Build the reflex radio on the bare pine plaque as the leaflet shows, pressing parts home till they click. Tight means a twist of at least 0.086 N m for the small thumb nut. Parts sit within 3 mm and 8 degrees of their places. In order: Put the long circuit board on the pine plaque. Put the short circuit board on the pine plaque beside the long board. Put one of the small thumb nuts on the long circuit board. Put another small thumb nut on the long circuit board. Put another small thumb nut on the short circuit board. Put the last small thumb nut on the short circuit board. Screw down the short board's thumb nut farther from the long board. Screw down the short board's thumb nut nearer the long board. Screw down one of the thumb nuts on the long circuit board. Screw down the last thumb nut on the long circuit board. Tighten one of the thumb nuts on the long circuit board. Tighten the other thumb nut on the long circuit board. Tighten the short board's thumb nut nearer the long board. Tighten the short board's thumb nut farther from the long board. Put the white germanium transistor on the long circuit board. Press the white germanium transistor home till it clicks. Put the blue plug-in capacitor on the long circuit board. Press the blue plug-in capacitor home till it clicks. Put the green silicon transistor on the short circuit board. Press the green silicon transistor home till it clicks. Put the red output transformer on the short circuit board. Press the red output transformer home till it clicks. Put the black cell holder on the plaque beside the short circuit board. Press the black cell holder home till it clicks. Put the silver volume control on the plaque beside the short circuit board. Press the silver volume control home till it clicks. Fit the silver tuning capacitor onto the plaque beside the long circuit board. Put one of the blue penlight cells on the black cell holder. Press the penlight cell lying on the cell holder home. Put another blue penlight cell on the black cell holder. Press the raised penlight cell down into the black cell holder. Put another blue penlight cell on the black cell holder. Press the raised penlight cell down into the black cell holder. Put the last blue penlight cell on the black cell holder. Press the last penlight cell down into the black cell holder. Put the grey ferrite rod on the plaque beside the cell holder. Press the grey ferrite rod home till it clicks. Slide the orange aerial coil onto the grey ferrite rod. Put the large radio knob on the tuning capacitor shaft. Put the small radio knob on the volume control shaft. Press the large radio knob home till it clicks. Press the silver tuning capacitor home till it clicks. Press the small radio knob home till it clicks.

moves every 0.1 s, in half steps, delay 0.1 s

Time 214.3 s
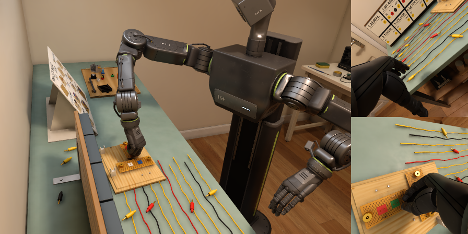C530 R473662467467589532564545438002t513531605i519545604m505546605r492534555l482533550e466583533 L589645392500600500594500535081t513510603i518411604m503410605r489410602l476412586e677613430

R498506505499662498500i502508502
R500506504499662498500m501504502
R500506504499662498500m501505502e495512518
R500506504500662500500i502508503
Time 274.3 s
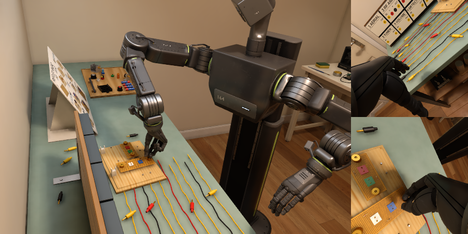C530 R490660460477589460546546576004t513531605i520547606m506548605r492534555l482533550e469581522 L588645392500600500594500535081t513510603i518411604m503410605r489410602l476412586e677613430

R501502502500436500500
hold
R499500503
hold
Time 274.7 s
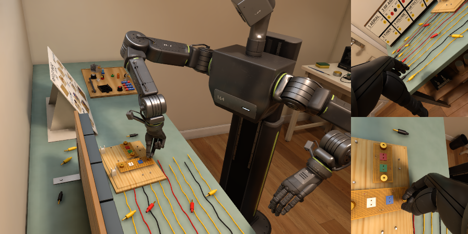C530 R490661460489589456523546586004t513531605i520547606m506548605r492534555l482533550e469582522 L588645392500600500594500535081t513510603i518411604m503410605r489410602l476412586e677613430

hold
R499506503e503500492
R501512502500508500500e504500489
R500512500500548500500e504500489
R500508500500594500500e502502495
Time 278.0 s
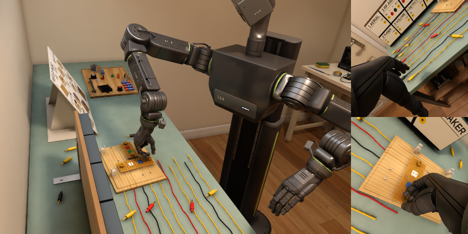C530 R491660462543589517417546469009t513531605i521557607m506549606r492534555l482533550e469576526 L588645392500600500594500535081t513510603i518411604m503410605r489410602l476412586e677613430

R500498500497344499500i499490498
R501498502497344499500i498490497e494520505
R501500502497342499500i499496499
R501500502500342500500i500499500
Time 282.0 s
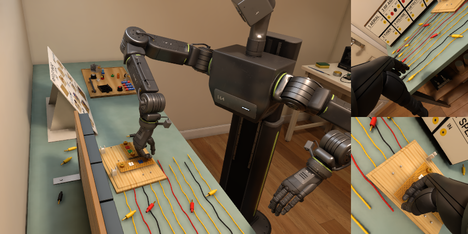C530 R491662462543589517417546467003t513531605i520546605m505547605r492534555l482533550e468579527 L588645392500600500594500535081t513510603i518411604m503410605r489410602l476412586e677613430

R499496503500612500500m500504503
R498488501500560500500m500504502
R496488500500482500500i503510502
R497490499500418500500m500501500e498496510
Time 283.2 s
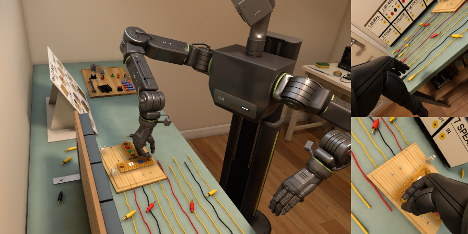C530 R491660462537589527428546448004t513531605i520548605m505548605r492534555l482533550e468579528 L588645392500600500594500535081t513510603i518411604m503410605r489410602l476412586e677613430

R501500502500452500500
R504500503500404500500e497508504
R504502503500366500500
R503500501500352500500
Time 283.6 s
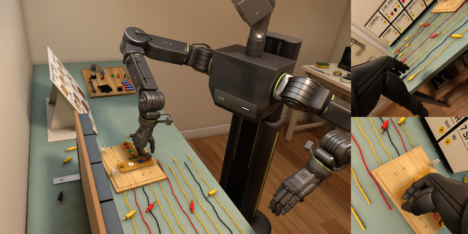C530 R491660462531589534439546435004t513531605i520548605m505548605r492534555l482533550e468580529 L588645392500600500594500535081t513510603i518411604m503410605r489410602l476412586e677613430

R501500502500346500500e496520500
R501500502499344498500
R501500502499342498500e498518492
R501500502497342499500
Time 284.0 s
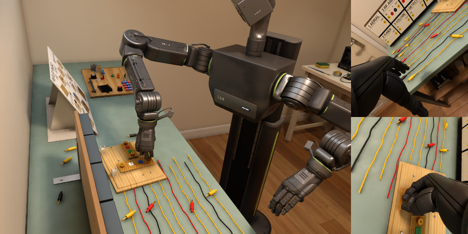C530 R490660463492589546515546413004t513531605i520548605m505548605r492534555l482533550e467584529 L588645392500600500594500535081t513510603i518411604m503410605r489410602l476412586e677613430

R503498501498342501500
R502500504498342501500
R502498504500342500500e501522484
R502500504500344500500
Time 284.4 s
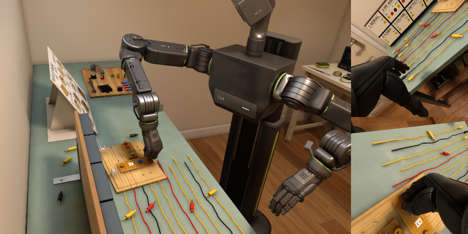C530 R489660462463589528570546446004t513531605i520548605m505548605r492534555l482533550e467586527 L588645392500600500594500535081t513510603i518411604m503410605r489410602l476412586e677613430

R502500504500344500500e506502479
R502500504500342500500e509486478
R500498504500342500500e513468476
R500498504500342500500e516456474
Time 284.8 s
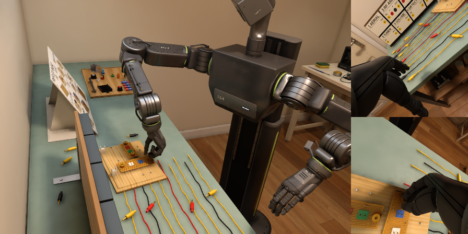C530 R489661461455589490587546517004t513531605i520548605m505548605r492534555l482533550e467587525 L588645392500600500594500535081t513510603i518411604m503410605r489410602l476412586e677613430

R500500504502344499500e514460480
R499504503502352499500
R498510501502390499500
R498516501500444500500e504502489
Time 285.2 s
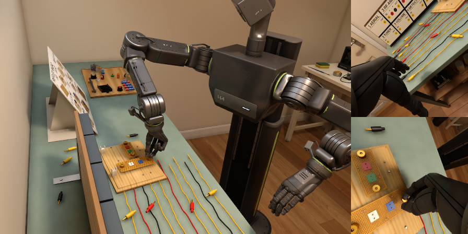C530 R490661461477589460545546576004t513531605i520548605m505548605r492534555l482533550e469582522 L588645392500600500594500535081t513510603i518411604m503410605r489410602l476412586e677613430

R500514500500520500500e503502492
R500508500498584501500e502500495
R499506498500628500500e499506498
R499506498500648500500m500501501
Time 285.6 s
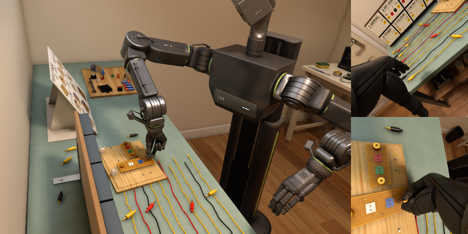C530 R490662461477589460545546577002t513531605i520545604m505547604r492534555l482533550e469582521 L589645393500600500594500535081t513510603i518411604m503410605r489410602l476412586e677613430

R497506499500656500500i500503502
R498504501499660498500i501504502m501502502e496500511
R496504502499660498500i501505502
R496504502499660498500i501506502m501503502e501482511
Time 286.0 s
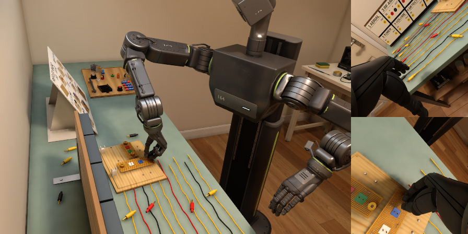C530 R489662461455589489587546519001t513531605i519544605m505546604r492534555l482533550e469582522 L589645392500600500594500535081t513510603i518411604m503410605r489410602l476412586e677613430

R497504504500660500500i501507502
R497506504500660500500i501507502m500504502e498488514
R497506504500660500500i502508502e494500519
R498506505499660498500i502508502m500505502
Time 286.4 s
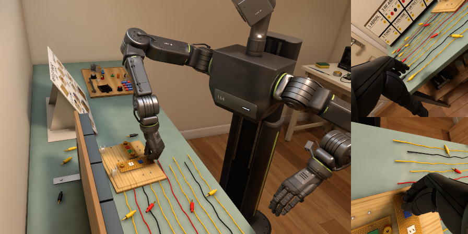C530 R489662462460589523577546456001t513531605i519545605m506546605r492534555l482533550e469579523 L589645392500600500594500535081t513510603i518411604m503410605r489410602l476412586e677613430

R498506505497660499500i502509502e495500518
R500506504497660499500
R500506504500660500500i502509503e494510514
R500506504499660498500i503509503m500505503
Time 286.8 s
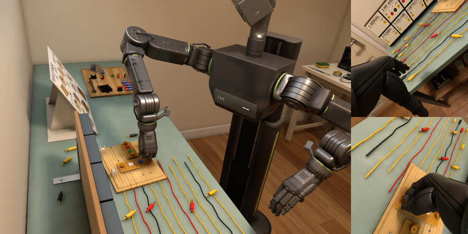C530 R490662463490589545517546413002t513531605i519546604m505546605r492534555l482533550e469578526 L588645392500600500594500535081t513510603i518411604m503410605r489410602l476412586e677613430

R500506504499660498500i503510503
R502506504498660501500m500505503
R502506504500658500500m500506502
R502506504500658500500i503511503e505496484
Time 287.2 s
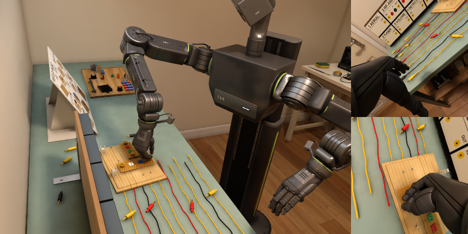C530 R491662463528589536446546430002t513531605i520546605m505547605r492534555l482533550e468579528 L588645392500600500594500535081t513510603i518411604m503410605r489410602l476412586e677613430

R502508504500660500500
R502506504500652500500
R499498503500612500500e507492483
R499490503500566500500i503512503
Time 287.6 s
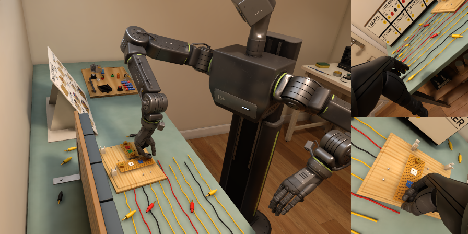C530 R492662462546589503411546494003t513531605i520546605m505548605r492534555l482533550e469578526 L589645392500600500594500535081t513510603i518411604m503410605r489410602l476412586e677613430

Ri502511502
R499492503
Rm500497499
Ri501504500m500496498
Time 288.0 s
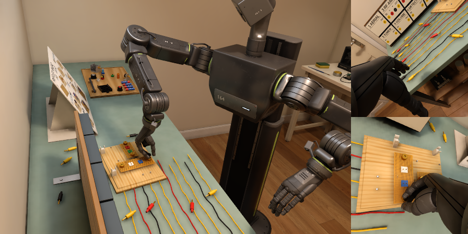C530 R492661461545589491413546519008t513531605i521553607m505552607r492534555l482533550e469577525 L588645392500600500594500535081t513510603i518411604m503410605r489410602l476412586e677613430

R499498503i500502500m500496498
Ri500500499
Ri499498500
Ri499495499
Ri499494499
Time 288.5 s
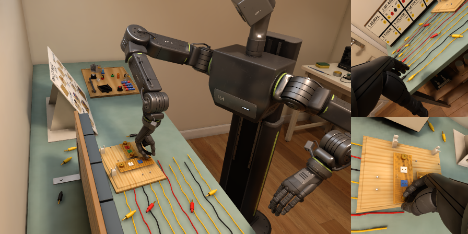C530 R492660461545589490413546519007t513531605i521554606m505548605r492534555l482533550e469577525 L588645392500600500594500535081t513510603i518411604m503410605r489410602l476412586e677613430

R499498503i499495499
hold
hold
Ri500499500 Lm500501500
Li498500500m500513500r500507501l500501501
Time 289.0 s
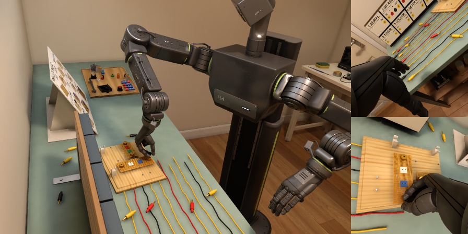C530 R491660462545589490413546519004t513531605i520548605m505548605r492534555l482533550e469577525 L588645392500600500594500535081t513510603i518411604m503411605r489410602l476412586e677613430

Li497500500m500540488r500532497l501517506
Li496500500m501547471r501553476l505544499
Li497500500m502537460r502548460l506553476
Li498500500m502517468r502525458l504537460
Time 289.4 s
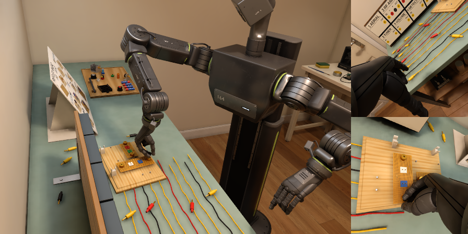C530 R491660462545589490413546519004t513531605i520548605m505548605r492534555l482533550e469577525 L588645392500600500594500535063t513510603i514411604m504459579r491461582l481454586e677613430

Lr501505474
Lr500500492l500499485
Lr500500497l500499495
R498488505500498500500 L485500510503500501500m500500499r500500498
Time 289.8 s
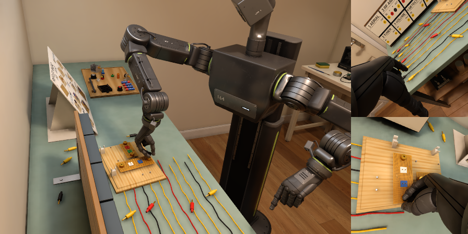C530 R491660462545589490413546519004t513531605i520548605m505548605r492534555l482533550e469577525 L588645392500600500594500535061t513511603i513411604m505464563r491467558l482467552e677613430

R495464509498494501500 L456504519506498504500r500500498e484462468
R488442521493478504500 L417508534512498507500e463432438
R478428542486456507500 L379514548521496510500e434412412
R467424561481434512500 L352518562527496514500e404410396
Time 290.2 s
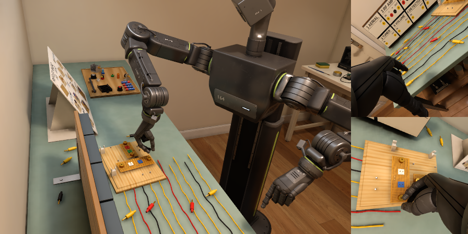C530 R490653464544589492411545509004t513531605i520548605m505548605r492534555l482533550e469573532 L578646396498600506593500537061t513511603i513411604m505464562r491467556l482467551e673605423

R460422573478422515500 L337520567528494515500e375418390
R459424580478416520500 L332520571530494516500e357428399
R458424583480416523500 L330520572530494516500
R458428587482414527500 L330522572530496516500
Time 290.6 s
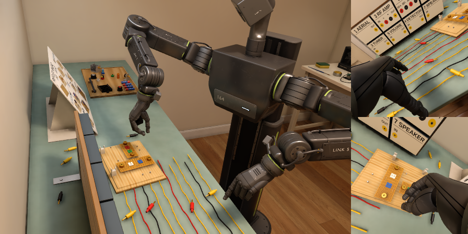C530 R484643474539592498412537471004t513531605i520548605m505548605r492534555l482533550e468572549 L556649405491598519592501539061t513511603i513411604m505464562r491467556l482467551e658595410

R455430594483416529500 L330522572530496516500
R449438605484416530500 L330522570530494516500
R440444619485418532500 L328522571530494516500e325512470
R435458630485422534500 L330522570530494516500e332526485
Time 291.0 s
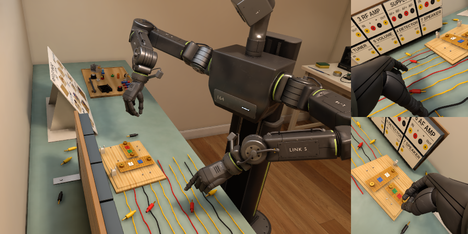C530 R474631491522598503433517428004t513531605i520548605m505548605r492534555l482533550e473584583 L526653417483592536591501542061t513511603i513411604m505464562r491467556l482467551e625590398

R429474642487432533500 L330520570530494516500e335538499
R432488638492444529500e591626607 L333522569529494515500e342548513
R440496623494456525500e584594579 L339524566529494515500e350552525
R456500593497468517500e563554551 L359532558527494514500e367554530
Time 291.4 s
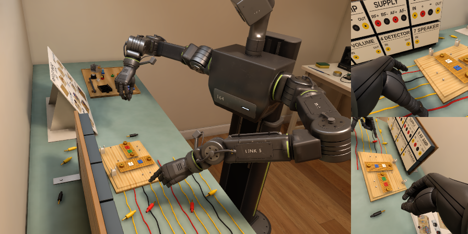C530 R463628512504600501459502409004t513531605i520548605m505548605r492534555l482533550e487605603 L499656428476583550590500544061t513511603i513411604m505464562r491467556l482467551e600596398

R475500557 L392542544521496510500e398556532
L431542527512496507500e435550526
L463528511e463532516
hold
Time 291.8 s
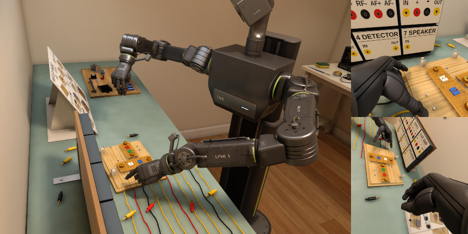C530 R459628519500600500467500406004t513531605i520548605m505548605r492534555l482533550e492608606 L485662434472578556589499546061t513511603i513411604m505464562r491467556l482467551e588602402

R503500501501500502500
L500500500
hold
L503500501
hold
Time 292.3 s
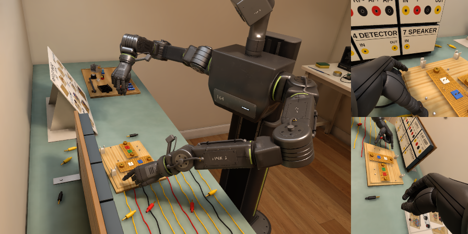C530 R459628519500600501467500406004t513531605i520548605m505548605r492534555l482533550e492608607 L484663434471577556589500546061t513511603i513411604m505464562r491467556l482467551e586604403

hold
hold
hold
R505496497 L504498500
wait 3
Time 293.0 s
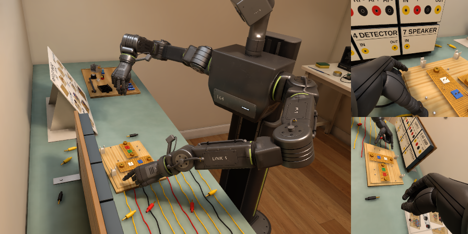C530 R459628519500600501467500406004t513531605i520548605m505548605r492534555l482533550e492608606 L484663434471577556589500547061t513511603i513411604m505464562r491467556l482467551e586604403

hold
L502510504501500502500
L503524505
L502530504
L502528504
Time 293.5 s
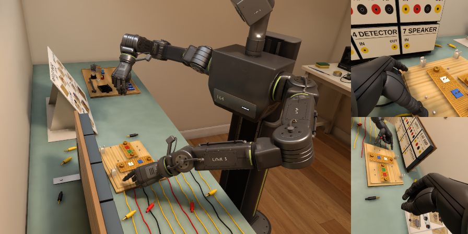C530 R459628519500600501467500406004t513531605i520548605m505548605r492534555l482533550e492608606 L484664434470577557589500546061t513511603i513411604m505464562r491467556l482467551e586605403

L501518502
hold
hold
L503502501
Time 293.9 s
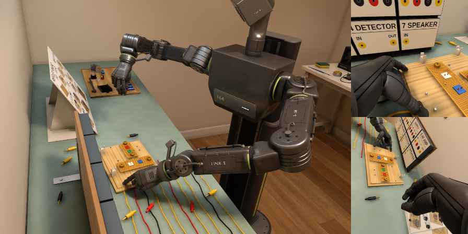C530 R459628519500600501467500406004t513531605i520548605m505548605r492534555l482533550e492608606 L484668435470577557589500546061t513511603i513411604m505464562r491467556l482467551e586608403

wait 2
Rt500499500i500502501m500499500 Lt498499500
Rt499490502i500512503m499494495 L503502501500498500500i499500500
Rt499475502i499527502m499486479
Rt500465499i494535498m500488465
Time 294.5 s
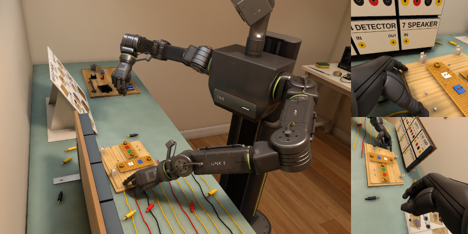C530 R459628519500600501467500406015t512522607i520559608m504541598r492534555l482533550e492608606 L484668435470577557588500547062t513511603i513411604m505464562r491467556l482467551e586608403

Rt500467497i494530496m501495465 Lt498498501
Ri494518496m501501479
hold
Rm500501497
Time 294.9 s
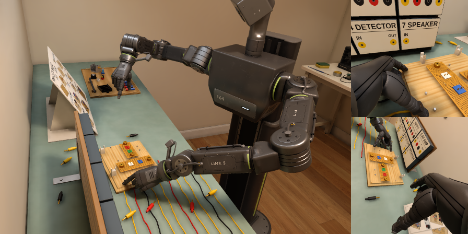C530 R459628519500600501467500406058t512492604i514589604m505536565r492534555l482533550e492608606 L484668435470577557588500547061t513511603i513411604m505464562r491467556l482467551e586608403

hold
R505498482500494500500t500508500i499495501
R507498452500486500500t501512497i500490497
R512500412500474500500t501515491i500488493 Lt497498500
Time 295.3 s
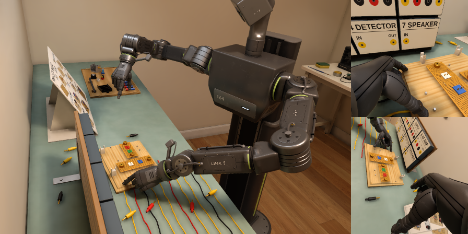C530 R459628518500600500468500405054t512494604i513585605m505536563r492534555l482533550e491607606 L484668435470577557588500547061t513511603i513411604m505464562r491467556l482467551e586608403

R518504378500462500500t500513487i500490489
R524510354500454500500t500511490i500491488
R535520345500448500500t500511494i500490493
R549536346498446501500t501510498i501490496e423418366 Li499501500
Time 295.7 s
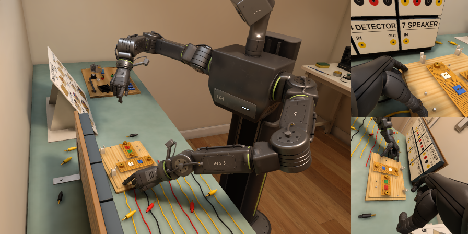C530 R462629499500600501488501401030t513510592i513570594m505536563r492534555l482533550e481596596 L484668435470577557588500547061t512510603i513411604m505464562r491467556l482467551e586608403

R563552356497444499500t500506499i501491499e435438363 Lt498498501
R575570372497446499500i501495500e447456365
R586586389497448499500t500501500i500495500
R595598407498452501500t501503500i500499500 Lt498498500
